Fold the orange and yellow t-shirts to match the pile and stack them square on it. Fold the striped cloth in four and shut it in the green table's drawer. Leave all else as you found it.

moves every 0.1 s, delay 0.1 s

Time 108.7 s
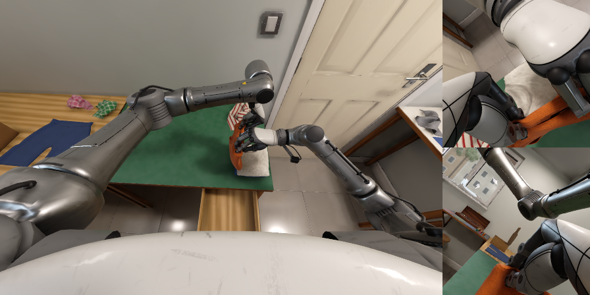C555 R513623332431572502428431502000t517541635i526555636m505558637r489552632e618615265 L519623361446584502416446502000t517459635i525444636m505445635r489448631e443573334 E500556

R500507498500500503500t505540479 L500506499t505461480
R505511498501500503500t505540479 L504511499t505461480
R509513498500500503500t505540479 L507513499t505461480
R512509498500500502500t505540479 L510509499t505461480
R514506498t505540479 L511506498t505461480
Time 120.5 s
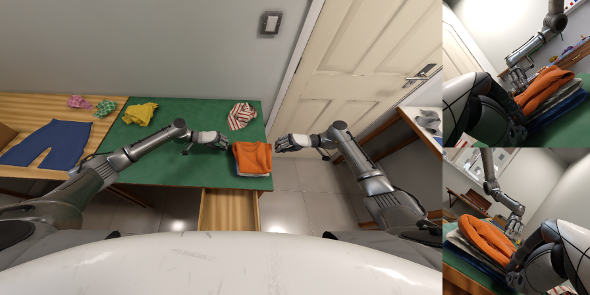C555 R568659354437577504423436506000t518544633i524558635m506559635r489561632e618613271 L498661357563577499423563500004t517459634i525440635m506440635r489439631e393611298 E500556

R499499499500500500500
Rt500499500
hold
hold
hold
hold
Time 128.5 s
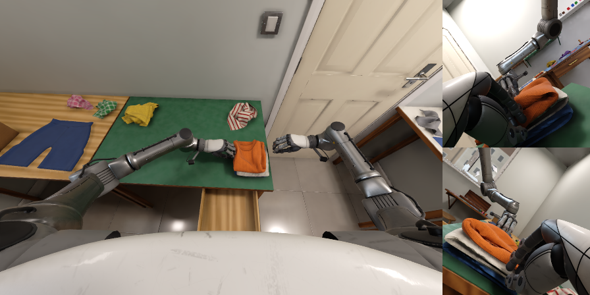C555 R566659354436577505424436506004t517541634i525560635m506561635r489561632e618614270 L507661346564577498423564502004t517460634i525439635m506440635r489439631e393614295 E500556

L505499497
L503499498m500499500
Li500501501
hold
Li499501500
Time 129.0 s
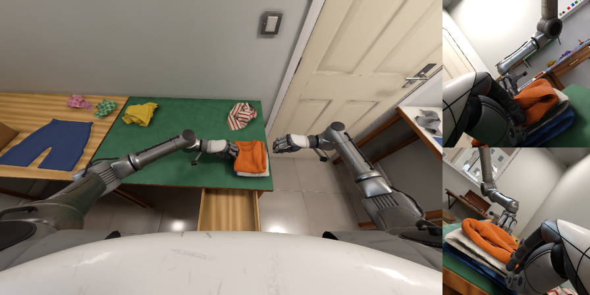C555 R566659354436577505424436506004t517541634i525560635m506561635r489561632e618614270 L510661345564577498423564502004t517460634i525439635m506440635r489439631e394614296 E500556

hold
L499500499t500501500i500498500m500497501r500498500
L494499500500501501500t499505500i500493500m500493501r500495500
L488498501500501502500t499508500i500489500m501489500r500492500
L483496503500502503500t498510500i500486500m500487500r500490500
L481496504500502503500t498511500i500489500m500490500r500489500e491489506
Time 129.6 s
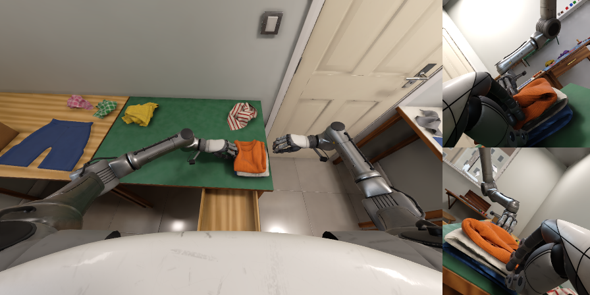C555 R566659354436577505424436506004t517541634i525560635m506561635r489561632e618614270 L507661345563578498422563503019t516466634i524431635m507431635r489432631e393613296 E500556

L482495504500503503500t498510500i500492500m500492500r500489500
L483496505501503504500r500493500
L486495506501504504500
L488494508501505504500
L489493510500505504500
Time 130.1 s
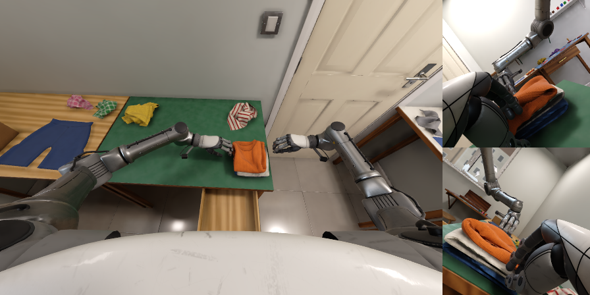C555 R566659354436577505424436506004t517541634i525560635m506561635r489561632e618614270 L499659348558582495419558508040t514477634i524421636m507421635r489420631e389607299 E500556

L491493514500505505500
L492493517501506505500
L493493519501506505500
L494493522501505504500
L496492524501505504500e518486522
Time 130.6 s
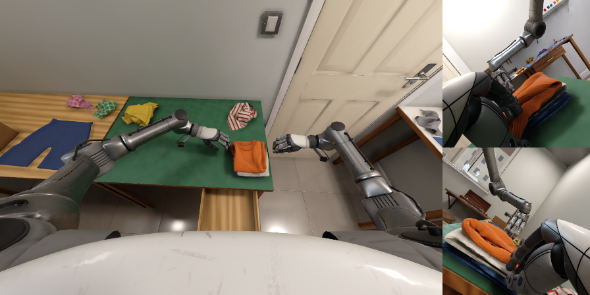C555 R566659353436577505424436506004t517541634i525560635m506561635r489561632e618614270 L494656357550586491416551516040t514477634i524421636m507421635r489420631e391602306 E500556

L498492525501505504500e521485523
L499493525501505505500e524485523
L500493524501504504500e525487521
L501493523501504504500
L502494521501503503500
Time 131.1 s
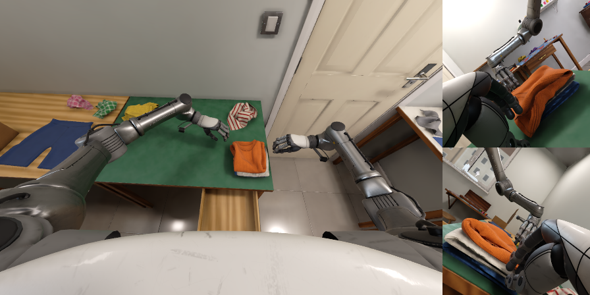C555 R566659353436577505424436506004t517541634i525560635m506561635r489561632e618614270 L493653369544589488414545524040t514477634i524421636m507421635r489420631e401595316 E500556

L501495518501503503500
L500497510
hold
hold
hold
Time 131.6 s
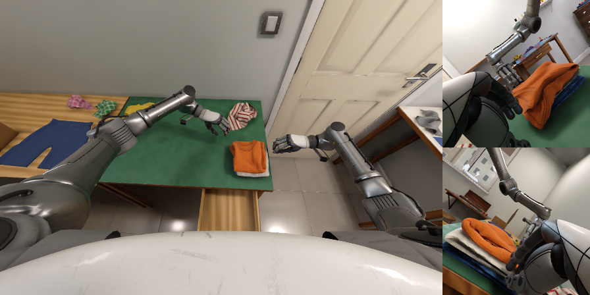C555 R566659353436577505424436506004t517541634i525560635m506561635r489561632e618613270 L494652376540591487414542527040t514477634i524421636m507421635r489420631e409592322 E500556

hold
R499492499500500498500t500497500i500503500m500502500r500502500 L496498497500496500500
R498485500500500496500t499494500i500506500m500506500r500506500 L493496496499493500500
R496479500500500494500t499491500i500509500m500509500r500509500e512488499 L489495494499491500500
R494478500500500493500t498490500i500510500m500510500r500510500 L489495492499490500500
